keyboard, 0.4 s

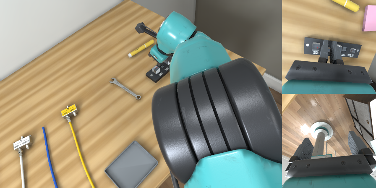R 427 368 331, 0 100 0, 95 0 32, 94. L -12 540 523, -25 88 40, 73 -9 68, 9. Camera 596, -12 82 56, 99 15 0

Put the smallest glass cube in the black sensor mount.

L> a1 f13 x9
